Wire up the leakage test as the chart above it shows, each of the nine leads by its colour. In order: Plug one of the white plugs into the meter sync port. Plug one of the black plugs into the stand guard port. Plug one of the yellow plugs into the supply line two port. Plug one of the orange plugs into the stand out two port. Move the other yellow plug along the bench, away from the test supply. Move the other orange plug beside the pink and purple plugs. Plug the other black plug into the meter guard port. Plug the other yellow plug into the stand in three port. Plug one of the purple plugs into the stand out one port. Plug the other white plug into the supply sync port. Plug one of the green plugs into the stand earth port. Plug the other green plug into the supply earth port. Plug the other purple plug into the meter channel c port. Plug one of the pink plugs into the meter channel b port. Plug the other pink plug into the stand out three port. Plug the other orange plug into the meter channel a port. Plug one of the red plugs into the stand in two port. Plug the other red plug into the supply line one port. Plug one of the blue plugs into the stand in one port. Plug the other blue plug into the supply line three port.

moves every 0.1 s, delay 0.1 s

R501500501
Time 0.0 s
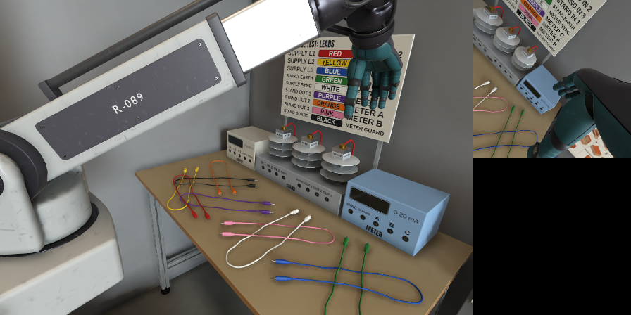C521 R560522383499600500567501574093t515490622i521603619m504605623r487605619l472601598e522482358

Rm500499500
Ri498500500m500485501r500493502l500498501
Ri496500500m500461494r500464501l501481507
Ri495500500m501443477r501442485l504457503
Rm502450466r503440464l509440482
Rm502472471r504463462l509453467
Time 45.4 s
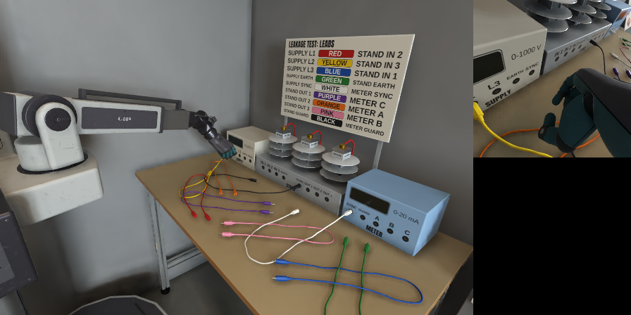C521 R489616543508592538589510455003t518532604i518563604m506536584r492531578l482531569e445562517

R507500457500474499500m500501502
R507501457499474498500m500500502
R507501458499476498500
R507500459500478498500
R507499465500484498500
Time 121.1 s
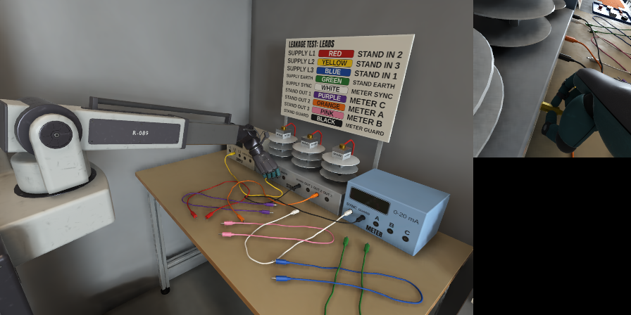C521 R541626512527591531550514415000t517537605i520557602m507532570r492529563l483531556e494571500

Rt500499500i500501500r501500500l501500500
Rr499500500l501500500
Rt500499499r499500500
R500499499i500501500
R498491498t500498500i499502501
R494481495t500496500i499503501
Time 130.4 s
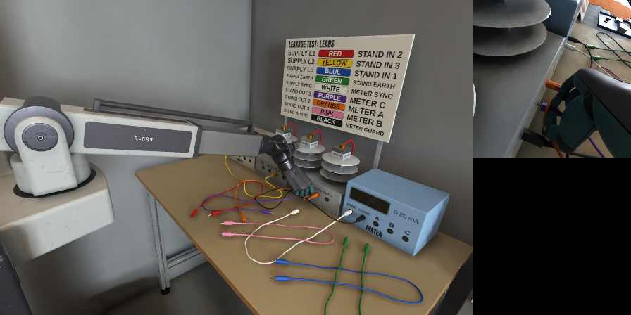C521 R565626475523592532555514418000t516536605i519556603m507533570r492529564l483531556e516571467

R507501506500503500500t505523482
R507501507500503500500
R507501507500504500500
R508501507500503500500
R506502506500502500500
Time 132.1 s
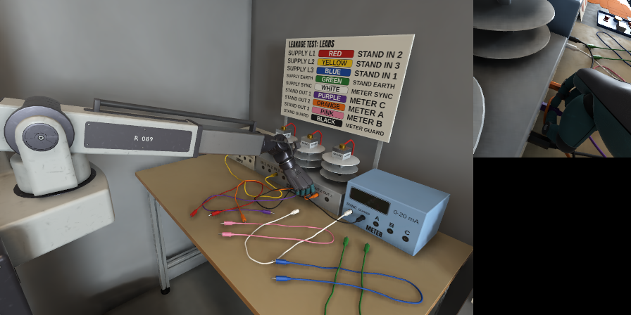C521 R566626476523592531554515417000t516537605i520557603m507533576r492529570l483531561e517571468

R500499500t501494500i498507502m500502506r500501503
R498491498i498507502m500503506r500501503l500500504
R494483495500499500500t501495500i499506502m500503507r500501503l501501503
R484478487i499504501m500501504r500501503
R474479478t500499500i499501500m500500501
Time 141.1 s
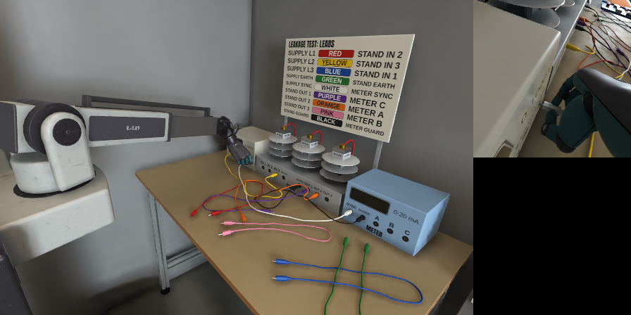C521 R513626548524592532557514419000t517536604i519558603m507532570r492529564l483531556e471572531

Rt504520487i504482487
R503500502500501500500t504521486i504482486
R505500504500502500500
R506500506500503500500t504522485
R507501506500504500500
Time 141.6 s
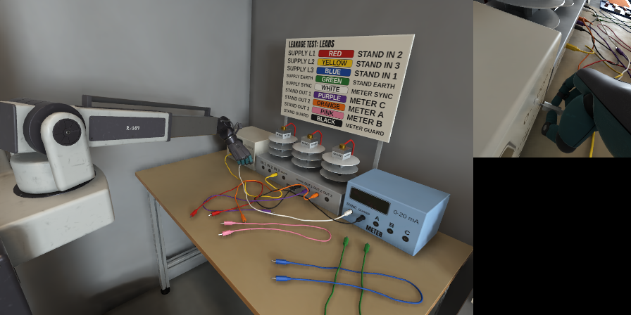C521 R513626548525591532555514418000t516537604i519558602m507532570r492529564l483531556e472572533

R508501507500504501500
R508501507500503501500
R506501506
hold
R503502502499498500500
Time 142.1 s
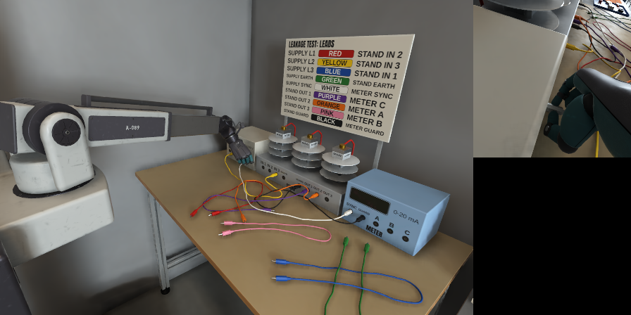C521 R515626550527591531551514415000t514538603i519558602m507532570r492529564l483531556e474572535

R501502500499496500500
R499501499500495501500
R499501498500496501500
R499501498t505520485i504483488
Rt503516489i503487492m500500499l501500500
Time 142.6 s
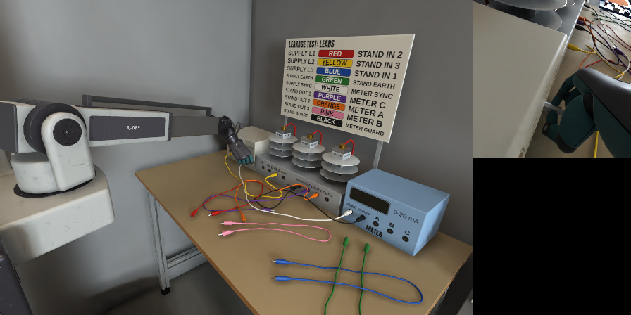C521 R514626549525591532555514418000t516537604i519558602m507532570r492529564l483531556e472572533

R500500499500499500500t502514491i502488494
Rt503517489i503486492
Rt503515490i503487492l500500501
Rt501507496i501494496r500500499
R500501500500501500500t500499500i500500499r500500501l501500500
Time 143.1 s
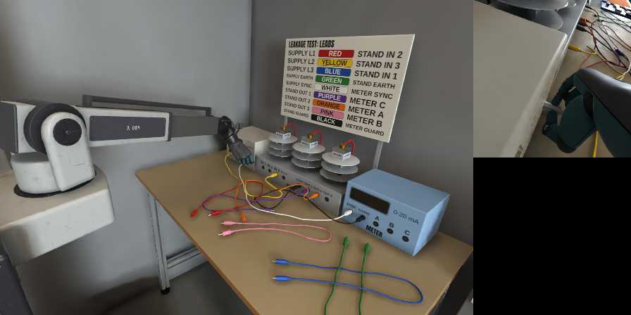C521 R514626549524591532556514418000t516537604i519558603m507532569r492529564l483531556e472572532

Rr500500501l501500500
Rt500499500i499500500r500500499
R501500499i500501500r500500499
R501499499t500497500i500502500
R498490498t500496499i500503500
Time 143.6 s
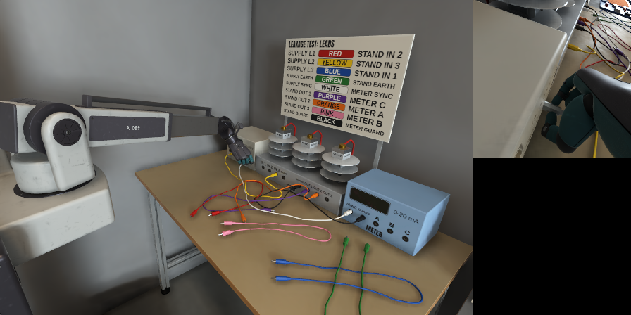C521 R514626549525591532556514418000t516535605i519561603m507532569r493529564l483531556e472572533

R494479494
R488475482500499500500t500499500i499501501m500501506r499500503l499501504
R484478467500498500500t501500500m500502509r499501507l499500505
R497486452500497500500m500503509r499501505l500501510
R516495442500496500500i500500501m499502507r499502509l500500505
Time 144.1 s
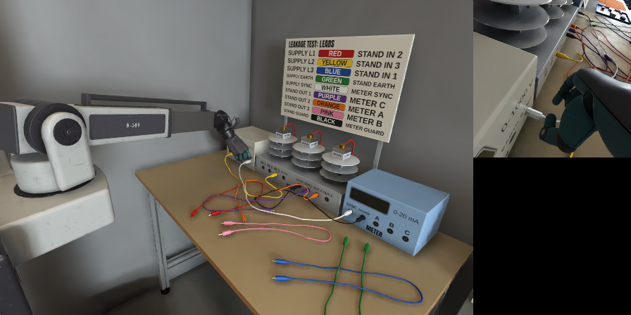C521 R509616539524591533557514419002t517531604i518563604m507533576r492529569l482531560e467563518

R529500437499495500500m499502505l500501508
R532500437499495500500
R533500437499495500500m500501503r500501503l500501502
R532501438499494499500l500501502
R532501438499494499500m500501502l500501502
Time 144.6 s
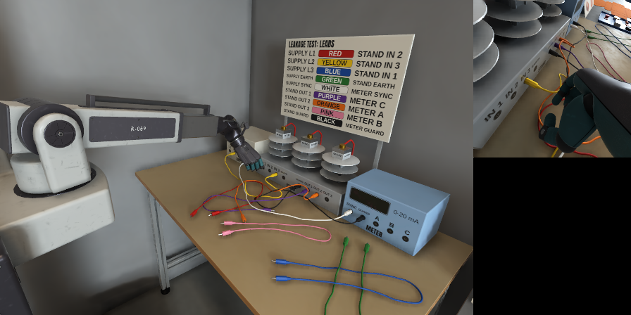C521 R524616506521592534565513425003t517531604i518563605m506536583r491531578l482532568e479562485

R532501438499495499500m500501502
R532501438499495499500l500500502
R532501437498495499500
R533500437499494498500m500500501
R533500438499494498500m500500501
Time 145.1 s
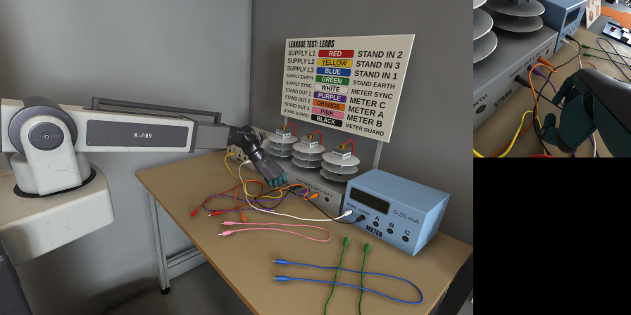C521 R541616472518592535573512433004t517531604i518563605m506537585r491532579l482532570e491562454

R532500438499495499500m500500501
R532501439499495499500m500500501
R533501438499495499500m500500501
R533501438498495499500
R532501438498495498500
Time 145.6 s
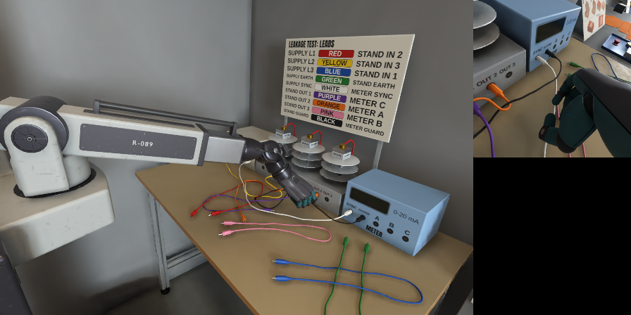C521 R558617439515592536580510441004t517531604i518563605m506537586r491532579l482532571e505563424

R532500438499494498500
R531500442499495499500
R529500446499495499500
R523501456499496499500
R516500469
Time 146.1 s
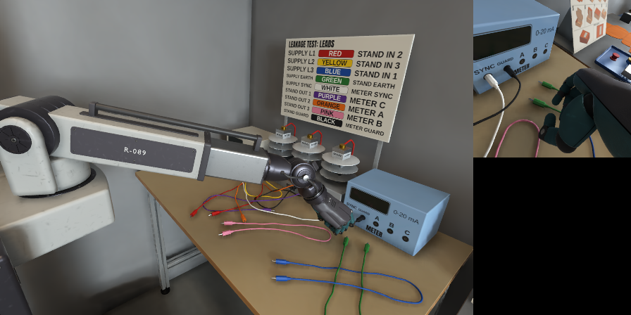C521 R574617408512592537586508450004t517531604i518563605m506537587r491532579l482532571e519564397

R509500484
R504500494
R501500500
hold
hold
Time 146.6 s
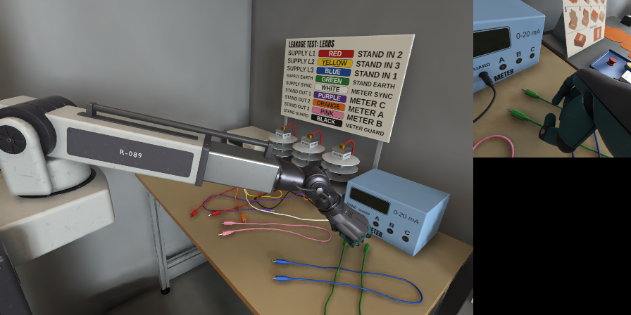C521 R577617401513592536587508451004t517531604i518563605m506537587r491532579l482532571e521564393

R500500501500499500500
R501502504
R505508510500500500500
R509515518
R512523525499501500500
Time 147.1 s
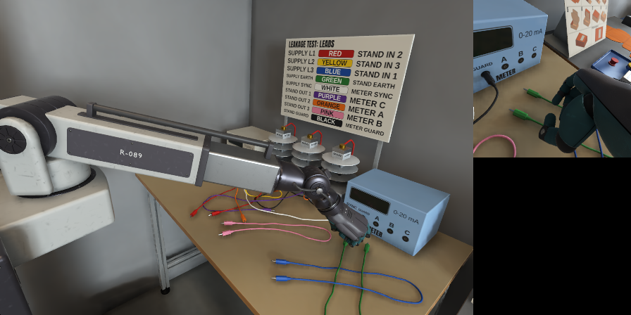C521 R579619404512592537587508451004t517531604i518563605m506537587r491532579l482532571e523567396

R512529526
R510532521
R506531513
R503524507
R501516502
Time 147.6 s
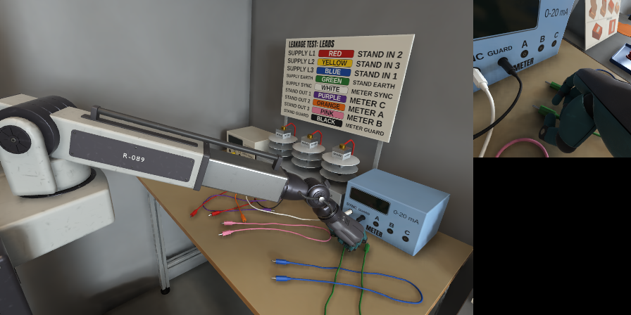C521 R583635414513593536587507451004t517531604i518563605m506537587r491532579l482532571e528580405

R500507500
Ri499502502
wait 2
R499504501t500502501i499499502
R499503501t500505500i500497501
hold
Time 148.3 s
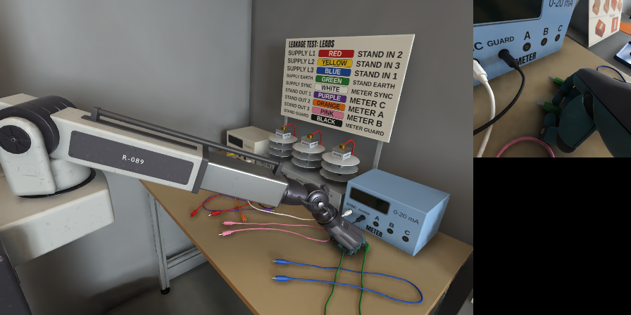C521 R584636414513593535587507451001t517533604i519561603m506537587r491532579l482532571e528581405

Rt500504500i500497500
Rt500502499m500499499r500499498l501500500
Rt500505497i501495498m500498496r500499496l501499497
Rt501508495i502492496m500498496l502499496
Rm500498496r500499496l502499496
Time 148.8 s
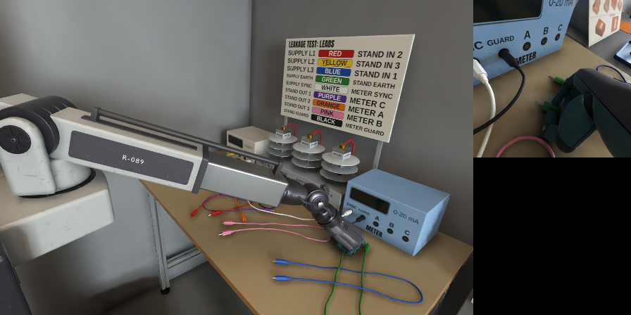C521 R583636414513593536587507450000t518536603i519559603m506535583r491531576l482531568e528581405

Rt500509496i501492496m500498496r500499496l502500496
Rm500499496r500499496l501499496
Rm500499496r500499496l501499496
R500498502t501513493i502488493m500499496r500499496l501500497
R499489504t502517490i504484490m500499496r500499496l500500498
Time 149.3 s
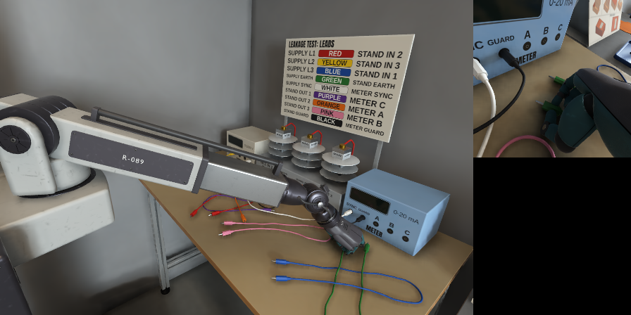C521 R583636414513593536587507450000t518536604i520559603m507533577r492529571l484530561e528581405

R497477507t502516490i502484490m500499496r500499496l500500498
R493466511500501501500t502512493i500489494m500499496r500499496l500500498
R488464520501502502500t502508495i501492496m500499496r500500496l500500498
R483468531501504502500t502510494m500500497r500500496l500501498
R478478539501506503500t501512493i502489494r500500496
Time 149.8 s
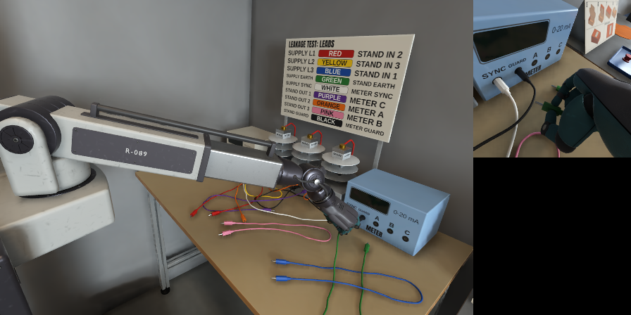C521 R579622421512592536585509448000t518536604i519558604m507531572r492528567l483530558e525569409

R474489544501507504500t502513492i503487492m500501498
R473497546502507504500t502515490i503486490r500500497
R472501548502507504500t503517489i504484489
R472502548502507504500t503519488i504483488
R472502548503507504500
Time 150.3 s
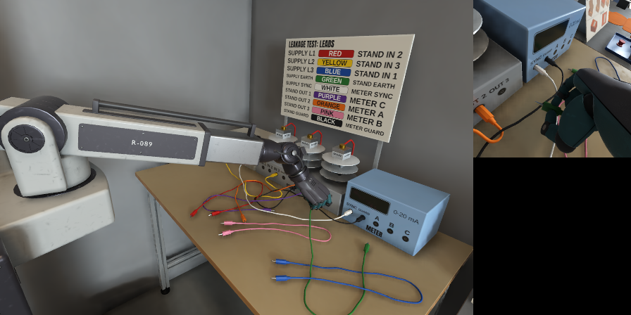C521 R565618445512592537577515438000t518536604i519558603m507532569r492528564l483531556e514563430

R473502547503506504500
R473502547502506504500
R472502547502507504500
R472502547503507504500
R473502547503507504500
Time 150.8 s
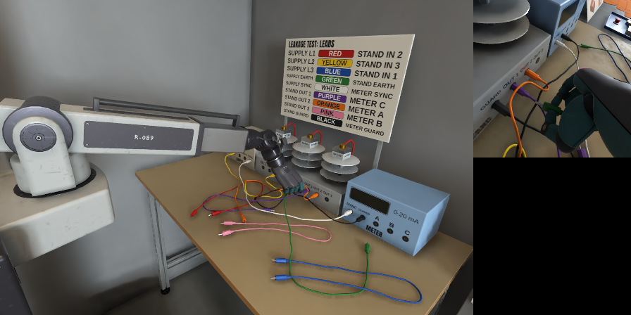C521 R548618472511591539566523428000t518536604i519558603m507532569r492528564l483531556e501562458

R473502547503506504500
R477505546503505504500
R485511542503504503500
R494515534502503502500t503517488i504485489
R504516522t503518488
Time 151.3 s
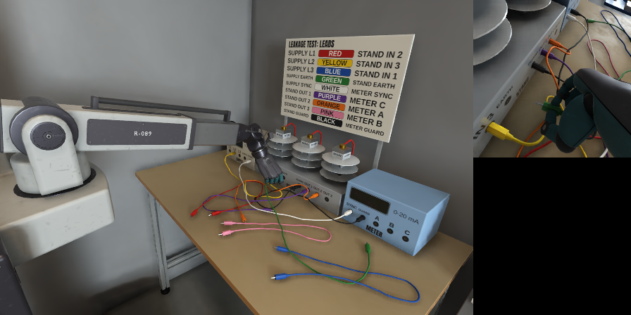C521 R537623495511590542557529423000t518536604i519558603m507532569r492528564l483531556e495565478

R508513511
R505507504t502513492i503489493l501500500
Rt502510494i502491495
Rt501509495i501492496
hold
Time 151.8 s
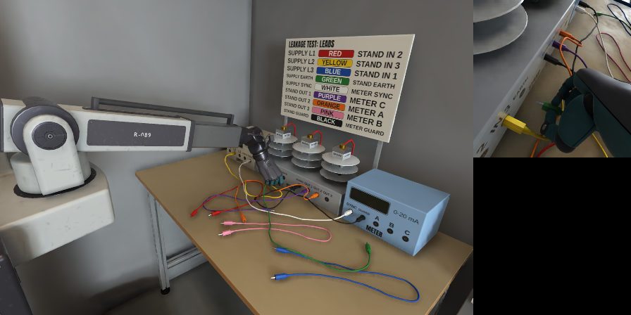C521 R539626498511590542557529423000t518536604i519558604m507532569r492528564l483531556e497568480

R502500500i502492495l500500501
R503500501501501499500
R504501502502502498500
R505501502502502497500
R505501502
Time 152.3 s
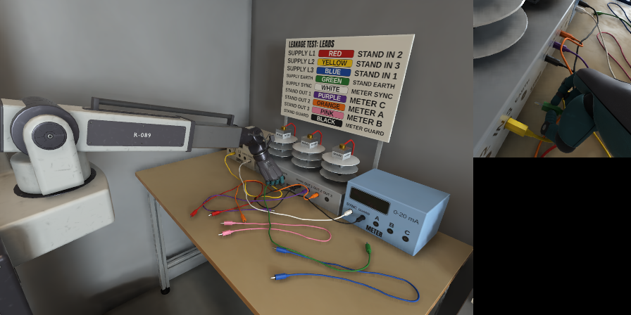C521 R541626499514589544556529423000t518536604i520559604m507532569r492528564l483531556e497568480

R504501502501501498500
R504501502501501498500
R504500502
R505500502
R505500502
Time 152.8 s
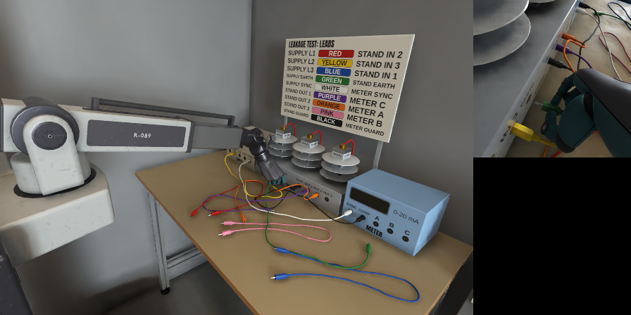C521 R543626500516588544556529422000t518536604i520559604m507532569r492528564l483531556e498569481

R505500503
R504500503
R504500503
R505500503
R505500503
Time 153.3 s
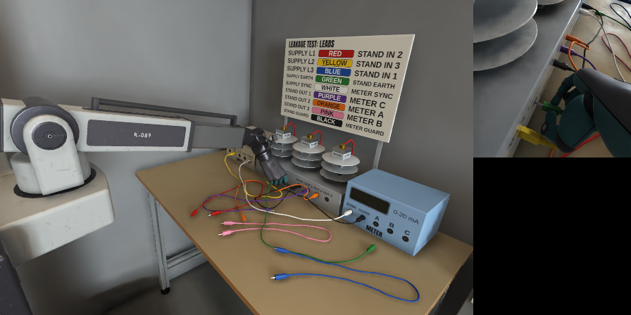C521 R545626501516588544556529422000t518536604i520559604m507532569r492528564l483531556e500569483

R505500503
R505500503501500499500t502510494i501489493l501500501
R504500503t503512493i502487492
R502501502500500500500t504514492i503486491
Rt504516491i504485490
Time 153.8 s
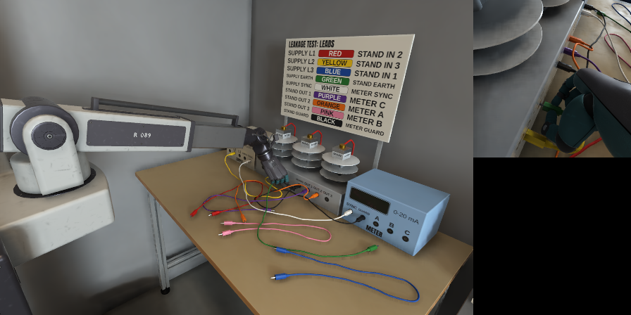C521 R546626502517588545556529422000t517536604i519558603m507532569r492528564l483531556e501569484

Rt504518489i504484488
R502500501t504520487i505482486
R503500502500501500500t504521486i505481486
R505500504500502500500
R506500506500503500500
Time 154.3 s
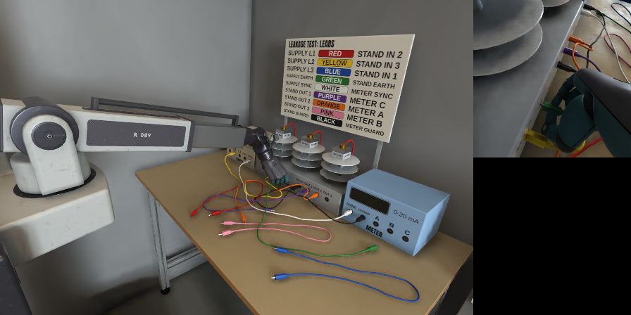C521 R547626503518588545555529421000t517537604i519558603m507532569r492528564l483531556e502569484

R507501507500503500500
R508501507500503501500
R508501507500503501500
R506501506500502500500t504521485
hold
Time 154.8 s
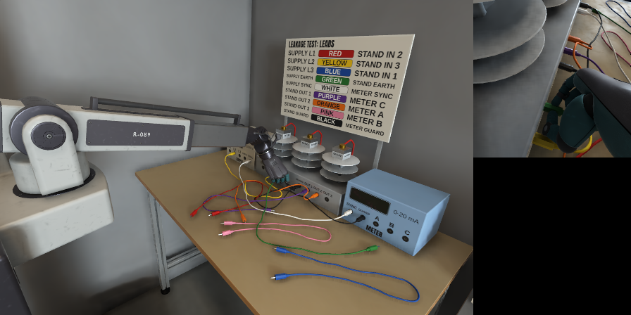C521 R548626504520588544550529418000t515537604i519558603m507532569r492528564l483531556e503570487

R503501503500498500500
R501501501500496500500
R499501499499495501500
R499501498499496501500
R499500499500497500500
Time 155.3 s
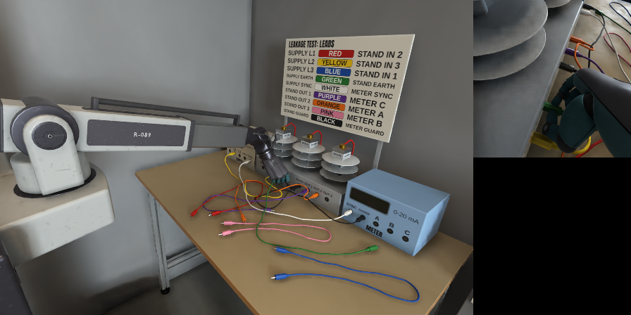C521 R548626504518588544554529421000t516537604i519558603m507532569r492528564l483531556e503569485

Rt504520485i504482487
hold
hold
Rt502514491i503488492r500500499
R500500500500501500500t500502499i500498499r500500499l500500501
Rt500499500i500501500r499500500l499500500
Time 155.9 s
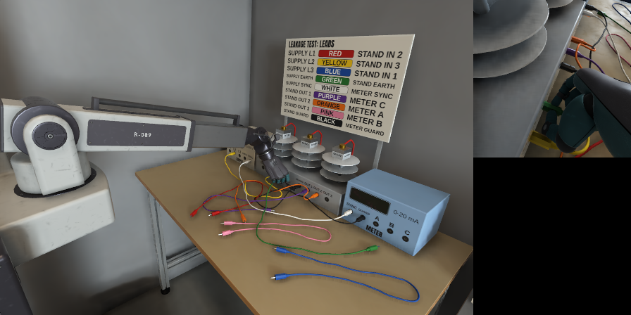C521 R547626504518588545555529422000t517537604i519559603m507532569r492528564l483531556e503569485

Rr499500500l501500500
Rt500499500r500500499l501500500
R500499500t500499500i500500499r501500500
R497489498t500496499i500503500
R493479494500499500500t500496499
R486476482500500500500t500498500m500500502r499500501l500500502
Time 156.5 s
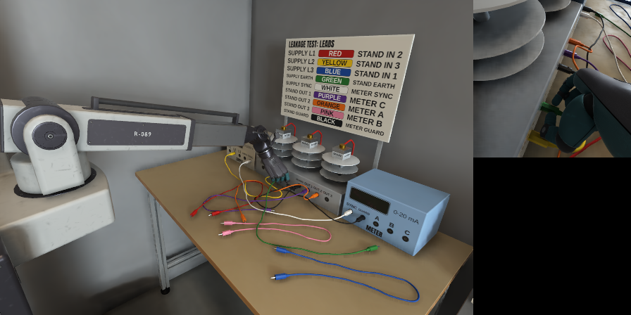C521 R546622502518588545555529422000t517532604i519562603m507532569r493528564l483531556e501565484

R484479468499501500500i499501501m500501508r499501506l500499505
R498487454498502499500m500501511l499501507
R516496444497504499500m500503512r500502509l500501510
R527500441497505499500t501500499
R530501442496505498500m499502506r500502506l500501504
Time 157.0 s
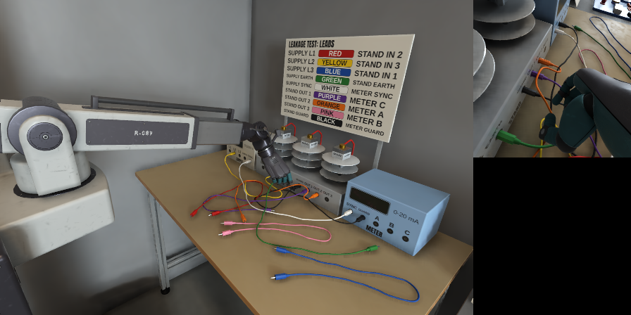C521 R548616477521589541551526418003t517532604i518564605m507535583r492530574l482531566e501560464

R531501442495505498500l500501502
R531500441495506498500m500501502l500501502
R531500442496506498500m500501501l500501503
R531501441496506498500
R531501441495506498500
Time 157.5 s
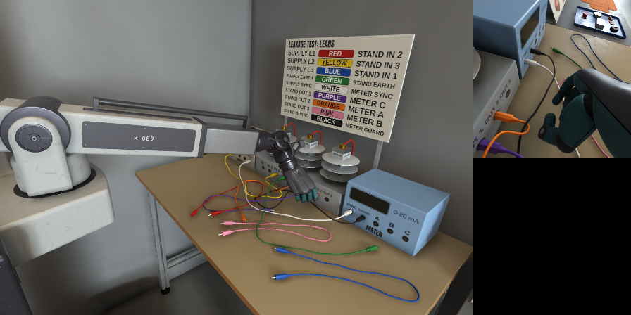C521 R565616446527591532544518412003t518532604i518564605m506536586r492531578l482532569e514561442

R531500442495506499500l500500501
R531500442495505499500l500500501
R531500442495505498500
R528500446495506498500
R526500451496506499500
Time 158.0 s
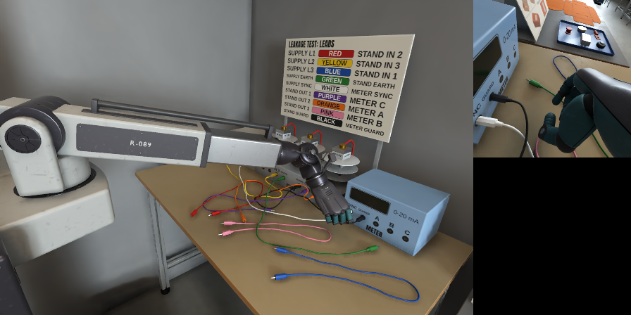C521 R580616417531592523536511408003t518532604i518564605m506536586r492532578l482532570e526562426

R520500462497504499500
R514500474497502499500
R508500488
hold
hold
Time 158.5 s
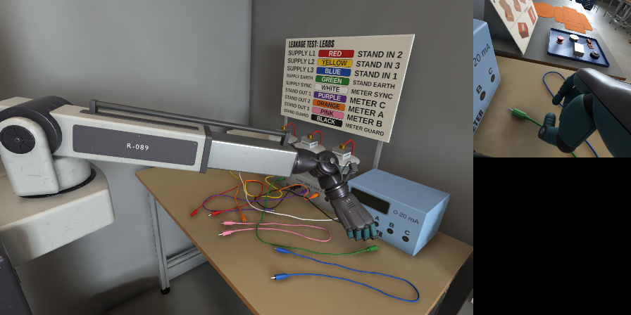C521 R588616402533593518532507406003t518532604i518564605m506536586r492532578l482532570e535564414

R500500501
hold
hold
R500500501
hold
hold
R500500501
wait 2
R507506504500501500500
R516514507
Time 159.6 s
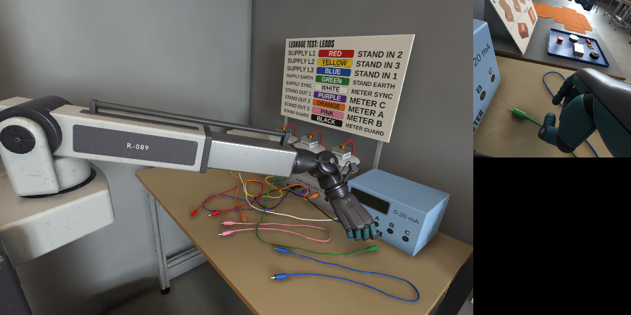C521 R588617403534593518531507405003t518532604i518564605m506536586r492532578l482532570e536565415

R524522510500501500500
R526528511501502500500
R522532509
R516532507500501500500
R508527504
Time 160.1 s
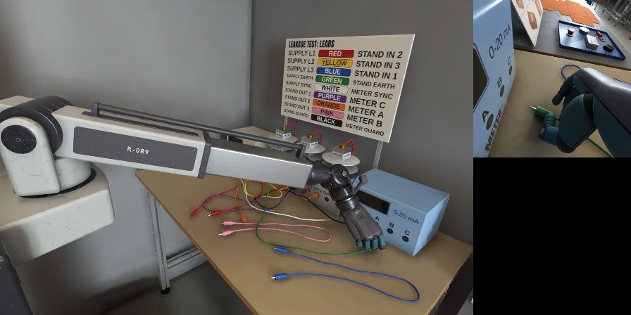C521 R600632407534593517529507405003t518532604i518564605m506536586r492532578l482532570e548578419

R502518502
R499509500
hold
hold
Ri499503503
Rt500501501i500501503
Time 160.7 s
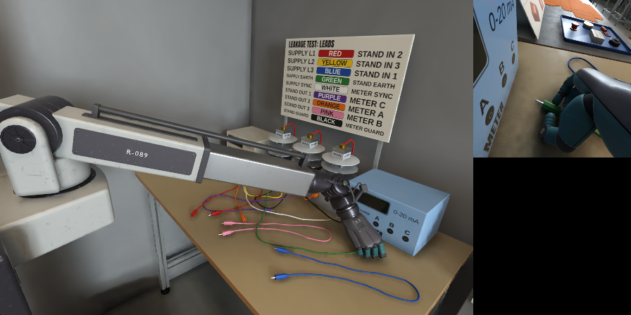C521 R600636407534592517529507405002t518532604i519562602m506536586r492532578l482532570e549582419

Rt500505501i500497502
R500503502t500505500i500497501
Rt500505500i500497501
Rt500501499i500499500
Rt500505497i501496498m500499497r500499497l501499498
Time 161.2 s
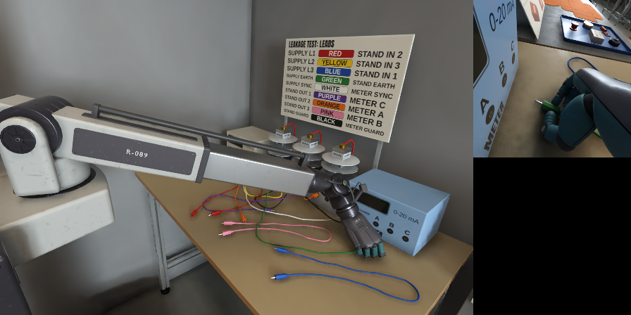C521 R600636407534592517529507405000t518535604i519559603m506536586r492532578l482532570e549582420

Rt500508495i501492496m500498496r500499496l501499496
Rt500509496m500498496r500499496l502499496
Rt501509496i502492496m500498496r500499496l502500496
Rm500498496r500499496l502500496
Rm500499496r500499496l501499496
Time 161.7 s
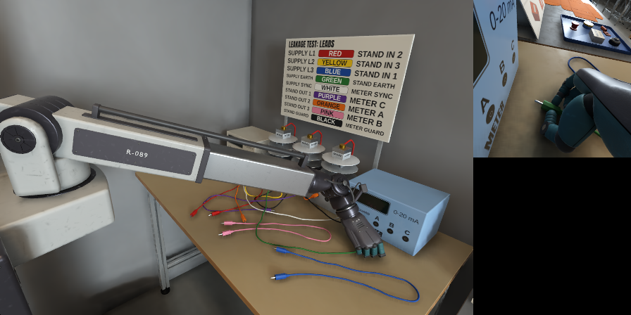C521 R600636407534592518529507405000t518536603i520559603m506533580r492530573l484531564e549582420

Rm501499496r500499496l500499496
Rm501499496r500499496l500499496
R501501500t500510495i500489495m500499496r500499496
R500492501t501516491i501484490m500499496r500499496l500501498
R499480502t502517490i503483489m500500497r500500496
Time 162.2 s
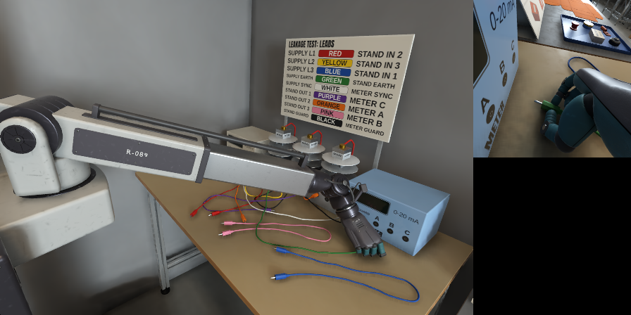C521 R600636407534592518529508405000t518536604i519558603m507532575r492528568l483530559e549582420

R493466505i503484490m500500497l500501499
R486458508500499500500t502512493i502489493m500500497r500500497l501500499
R478455513500497500500t501509495i501492495m500500497r500500497
R471456517500496501500t502511494i502490494
R467458519500496501500t502512493i503488493m500501499
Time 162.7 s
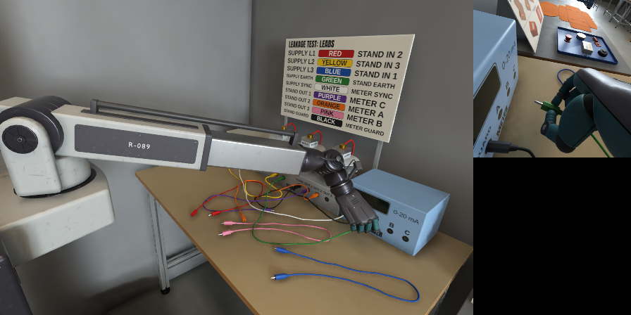C521 R591614413533593519532508406000t518536604i520558604m507532570r493528564l483531556e539562423

R465460522500496501500t502514492i502486491l500500501
R464465526500496501500t502516490i502485489
R463471531500495501500t502518488i504483488
R463481537500495501500t503519488
R465490542500496501500i504483488
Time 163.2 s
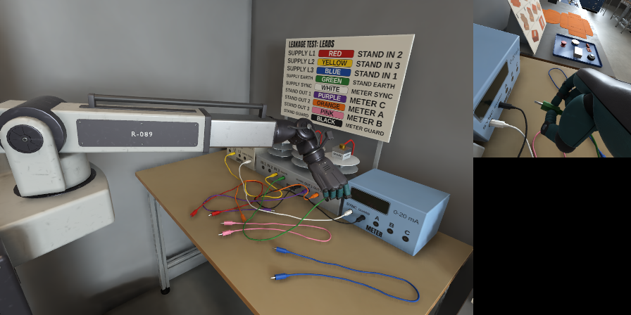C521 R571597427531593521540508408000t518536604i519558603m507533570r493528564l483531556e518547433

R466498546499496501500
R467503547500495501500
R468505547500495501500
R468505548500496501500
R468505548500496501500
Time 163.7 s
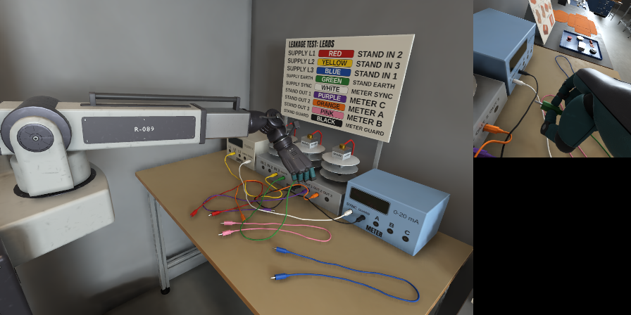C521 R553597452529593522546507412000t518536604i519558603m507533570r493528564l483531556e501547451

R468505547500495501500
R467504548500495501500
R467504548500496501500
R468504547500496502500
R469504547500495502500
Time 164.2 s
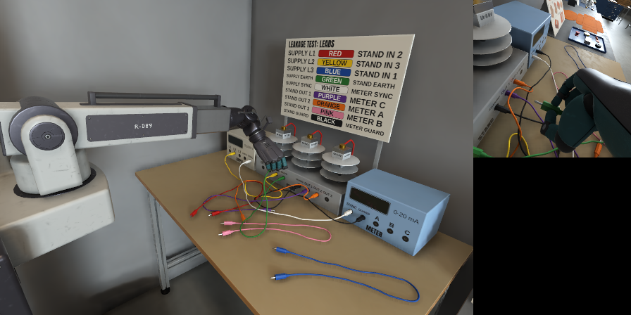C521 R536599475526594523552506415000t518536604i519558603m507533570r493528564l483531556e489548467

R470504544500495501500
R473504540500496501500
R479504531501497501500
R485503523
R492501512
